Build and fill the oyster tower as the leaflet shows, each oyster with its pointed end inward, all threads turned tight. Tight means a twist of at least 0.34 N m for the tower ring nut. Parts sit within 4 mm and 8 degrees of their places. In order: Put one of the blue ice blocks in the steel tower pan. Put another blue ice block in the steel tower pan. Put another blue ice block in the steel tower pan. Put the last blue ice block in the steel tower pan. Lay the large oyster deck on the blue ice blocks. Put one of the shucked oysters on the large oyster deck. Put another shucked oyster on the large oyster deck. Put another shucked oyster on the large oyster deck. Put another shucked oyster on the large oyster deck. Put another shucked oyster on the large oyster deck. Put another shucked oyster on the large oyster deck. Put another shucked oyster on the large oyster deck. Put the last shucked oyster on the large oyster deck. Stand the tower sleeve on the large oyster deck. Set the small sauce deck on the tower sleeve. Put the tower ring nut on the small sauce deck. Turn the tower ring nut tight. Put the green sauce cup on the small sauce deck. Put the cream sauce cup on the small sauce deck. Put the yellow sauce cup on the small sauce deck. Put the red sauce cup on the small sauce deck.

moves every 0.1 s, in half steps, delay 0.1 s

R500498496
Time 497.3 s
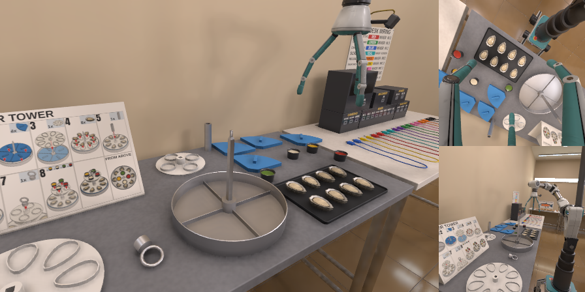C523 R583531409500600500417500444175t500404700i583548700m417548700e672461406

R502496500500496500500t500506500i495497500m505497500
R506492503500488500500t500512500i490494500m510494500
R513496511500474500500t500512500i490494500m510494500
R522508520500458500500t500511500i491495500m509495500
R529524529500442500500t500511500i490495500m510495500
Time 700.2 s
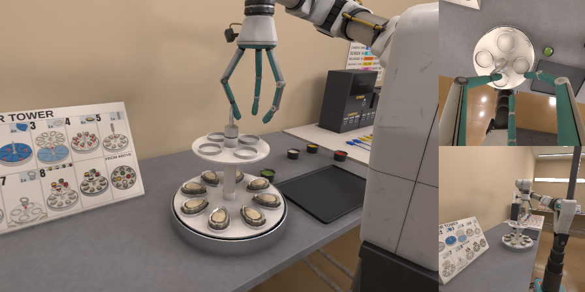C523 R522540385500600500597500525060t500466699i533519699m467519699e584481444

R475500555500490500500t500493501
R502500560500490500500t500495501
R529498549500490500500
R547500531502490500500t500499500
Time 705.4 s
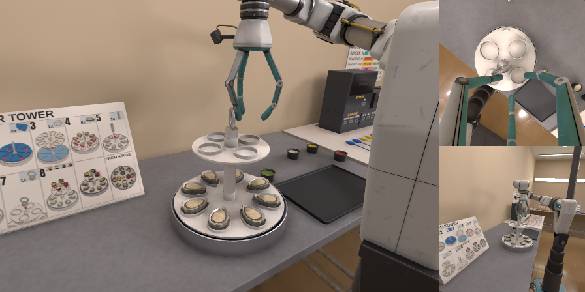C523 R520541390500600500570500571060t500467699i533519699m467519699e585485445

R460500542500490500500t500492501
R473502527
R478502500
R483510472
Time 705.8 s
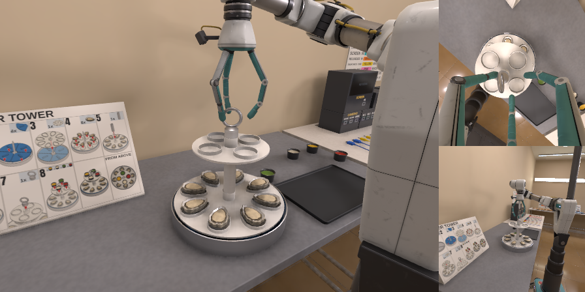C523 R514541394500600499566500575067t500456700i533519699m467519699e583487445

R490518457t500498499i499499500m502499500
R498530458t500499499i494496500m507496500
R505538465t500501500i500500501m501499500
R506542477t500509499i494497499m506496498
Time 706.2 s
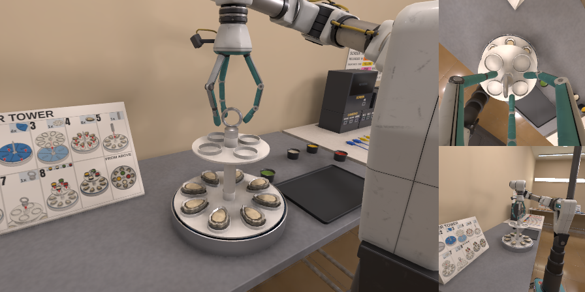C523 R512545389500600500566500575062t500456699i530517699m471517699e579488444

R505538487t500501500i499499500m501499500
R501526492t500504500i496498500m504498500
Rt500504501i497498501m503499501
R500506496t500505500m504498500
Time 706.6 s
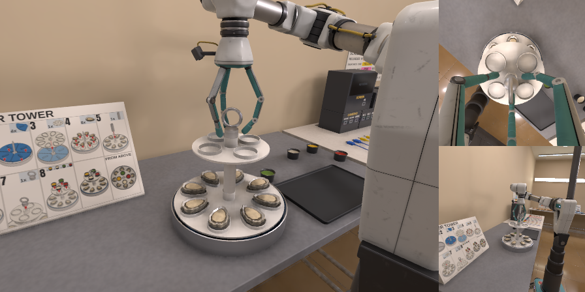C523 R513550387500600500566500575054t500461699i527516699m474515699e578490445

Rt500505500i496498500m504498500
Rt500505500i496497500m504498500
Rt500505500i496497500m504498500
Rt500505500i496497500m503498500
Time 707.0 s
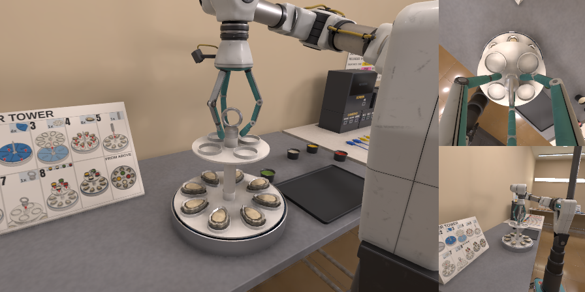C523 R513551387500600500566500575042t500469699i522513699m479513699e578490445

Rt500505500i495498500m503498500
Rt500505500i495498500m504498500
Rt500505500i496498500m499500500
Rt500505500i499500500
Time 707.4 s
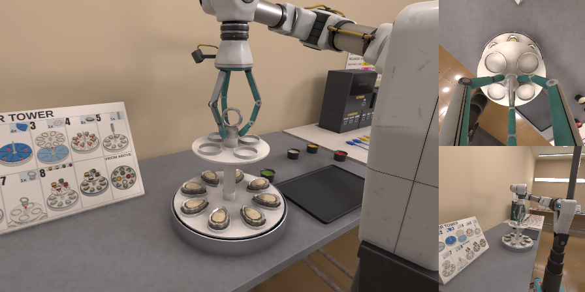C523 R513551387500600500566500575032t500475699i518510700m481511700e578490445

Rt500505500
Rt500505500
Rt500506498i490493496m509495497
Rt500514495i479487492m520489493
R502498498t500521492i471482487m528484489
hold
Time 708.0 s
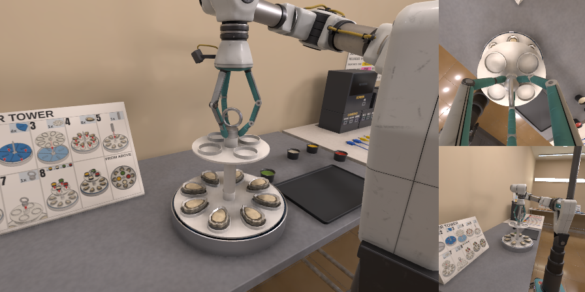C523 R513551387500600500566500575027t500480699i515509699m482511699e578490445

R502498496502504500500
R500498496502538500500m524484490e510486501
R500498496500580500500
R500498498500618500500
R500496498500636502500
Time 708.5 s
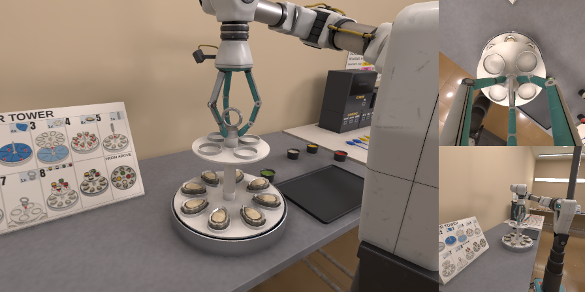C523 R513551387500600500581500558026t500480699i516509699m483511699e579488445

R500498498500644500500
R500498496500646500500e514474497
R500498496500648500500
R500496496502648500500
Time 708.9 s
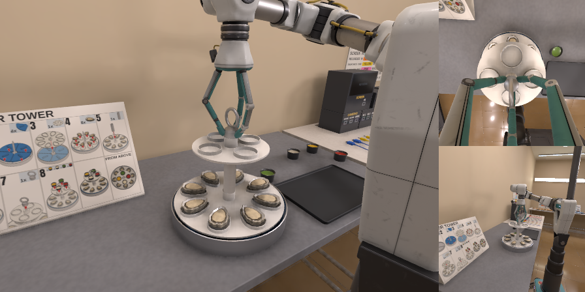C523 R513551387500600500599500487026t500480699i515509699m483512699e580484444

R498498498502648500500
R498498498500644500500
R498498498500610502500
Ri472485488m523481490
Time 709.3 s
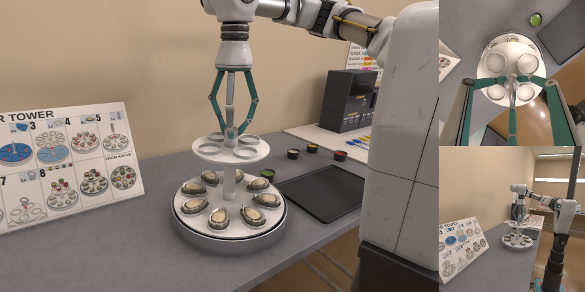C523 R513551387500600500563500422027t500480699i517508699m483512699e581481443

hold
Ri469487487m521481490
hold
hold
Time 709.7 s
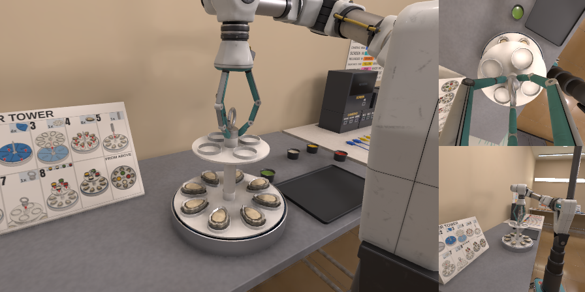C523 R512551387500600500546500411027t500481698i518508699m484512698e581480443

R502496500502526500500i468488487m520480490e508488497
R502496500500552500500t501527489i457482479m530474484
R500496498500572500500t501529488i455481477m532473482
R500498498500576500500t501529488i455480477m533472482
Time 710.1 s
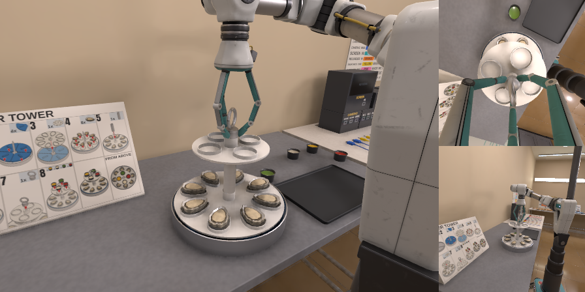C523 R512551387500600500533500406026t500481698i518508699m484512698e582478443

R502496498500560500500i456481479m532472482
hold
Rt501529488i454484478m530471482
Rt501529489i453485478m528470483
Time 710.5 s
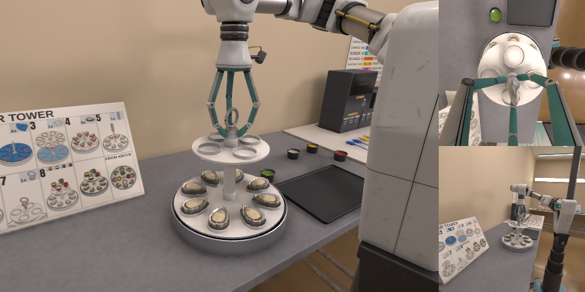C523 R512551387500600499504499400026t500481698i520506699m487513698e582477442

Rt501529489i452486478
Rt501529488m528468482
R502496498502504500500t501530488
R500498498502522500500t501529488i452486477
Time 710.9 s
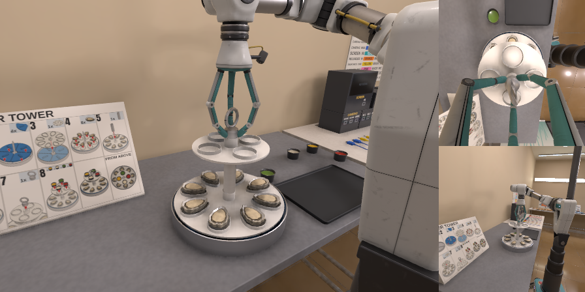C523 R513551387500600499503499400026t500481698i518507699m485513699e582477442

R500496498502538500500t501529488m529466481
R498498498500536500500t501528489i453487477m531465480
R496496498500526500500t501528489i453489477m531464480
Rt502527490m530462480
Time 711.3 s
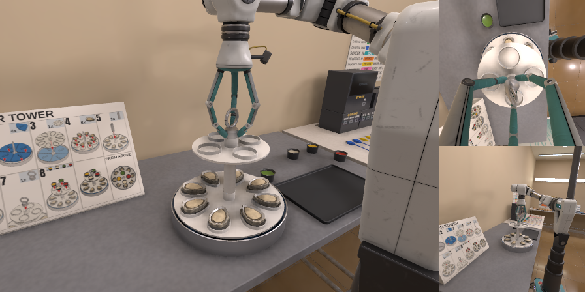C523 R513551387500600500487500401025t500482697i517505699m485515698e582476442

Rt502527490i452492478m529461480
Rt502527490i452493478m528460480
Rt502527490i452494478
R496496498502504500500t502527490i451495478m528459480
R496496498502522502500t502527490m527458480
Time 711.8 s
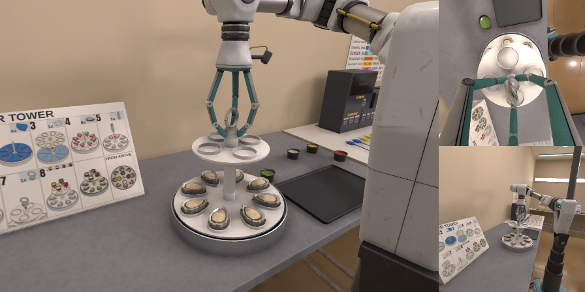C523 R513551387500600500485500401025t500482697i517505699m485515699e582476442

R496496498500538502500t502527489i450496477m527458479
R496496498500538502500t502527490m527457479
Rt502527490i450497477
Rt502527490i449498477m526457479
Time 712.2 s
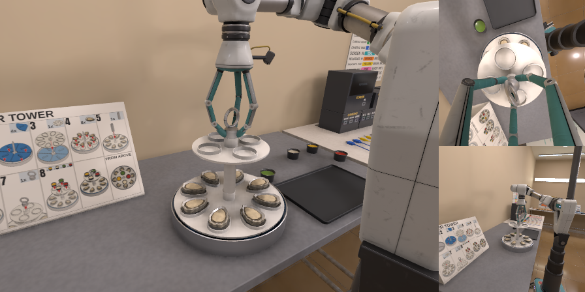C523 R513551387500600500470500405024t500483697i517505699m485514699e583475442

Rt502527490i449499477m526456479
Rt502527490i448500477m526455479
Rt502526490m525455478
R496496498500502500500t502520493i459495483m524467484
R496496498500490500500t501507498i487498496m508489497
R496496498500480500500t500499500i501500500m500501500
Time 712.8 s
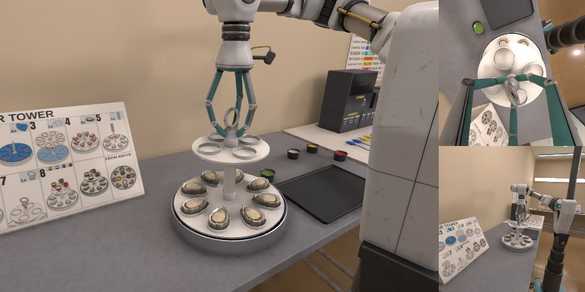C523 R513551387500600500469500405025t500482697i517504699m485514699e583475442

R496496498502480500500t500499500i501501500m498500500e504500502
R498496496502486500500t500499500i500502500m498500500
Rt500498500i500502500m498500500
Rt500494500i504505499m495502500
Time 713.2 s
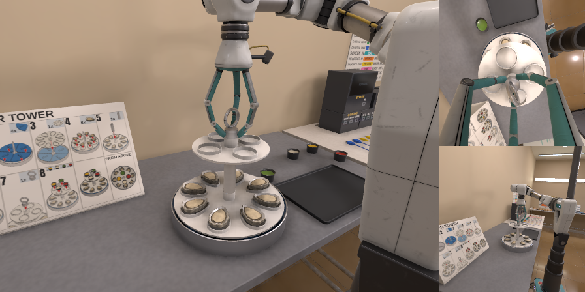C523 R513551388500600500478500403030t500480698i521506699m483516699e582475441

Rt500485501i511511499m489503500
Rt500488501i510511500m490502500
Rt500493501i506506500m493500500
Rt500499501i501502501
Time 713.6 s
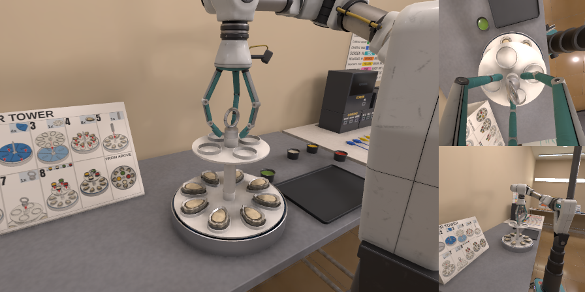C523 R513551387500600500478500402055t500466699i530517699m472518699e582475441

R500496498i499500501
R500480498
R500458498i499500500
R500430496
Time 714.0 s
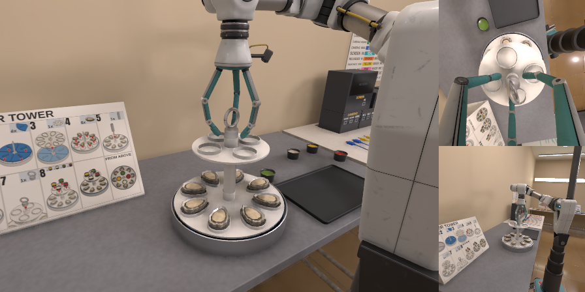C523 R513549388500600500478500402056t500466700i530517700m471517699e582474441

R500412498t500497500i502501500m497501501
R503414508500498500500t500495500i504502500m495502501
R507430525i504502500
R516458559500496500500
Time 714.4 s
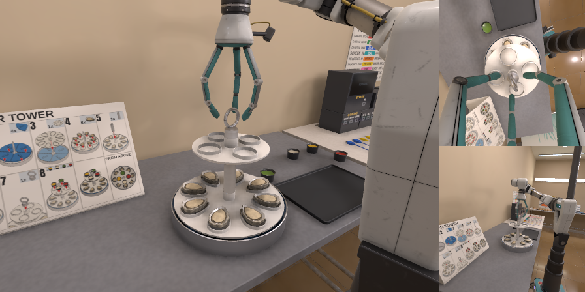C523 R513537389500600500479500402064t500461700i533519700m467519700e585470440

R527484594500494500500
R540514621500492500500e599542526
R554538633500488500500
R563564630500488500500
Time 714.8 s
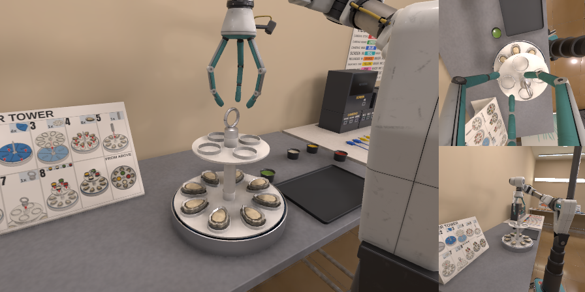C523 R518537405500600500483499402065t500461700i534519700m466519700e597475443

R570584622500486500500
R575604605502486500500
R575618591502486500500
R577628571502486500500e600572498
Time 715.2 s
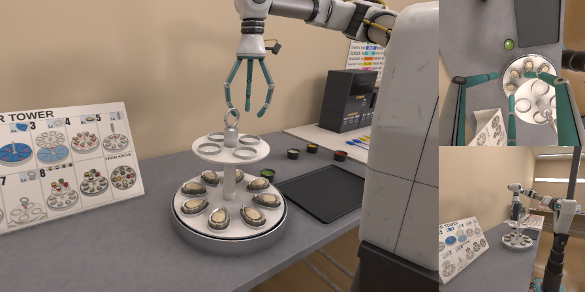C523 R528551423499600499490499401065t500461700i534519700m466519700e614486446

R576638557502486500500e596568492
R574646541502486500500
R571650527502486500500
R564648514500486500500
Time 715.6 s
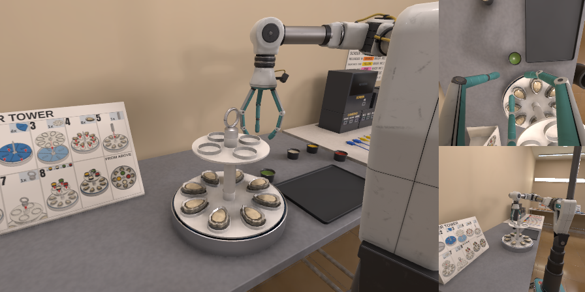C523 R540573432500600499497499400065t500461700i534519700m466519700e627497445

R555640505500488500500
R540616498
R526586495502494500500
R514552495
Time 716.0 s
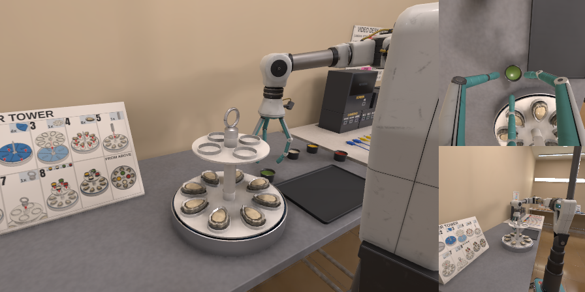C523 R547593433500600499503499400065t500461700i534519700m466519700e633504444

R506528495
hold
hold
hold
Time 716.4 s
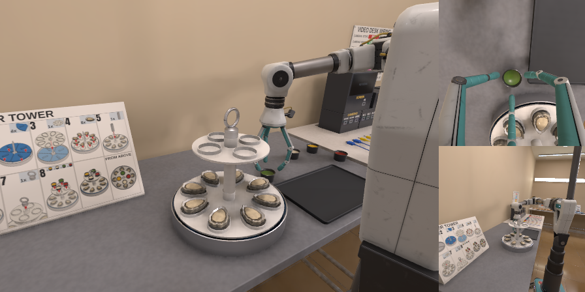C523 R548597432500600500504500400065t500461700i534519700m466519700e634506444

hold
R502510498e502498498
R502522498
R502536498
R500544498
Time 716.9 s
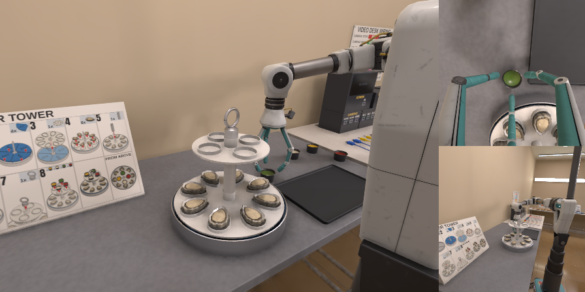C523 R548599432500600500504500400065t500461700i534519700m466519700e633506444

R500540498
R500532498
R500520498
hold
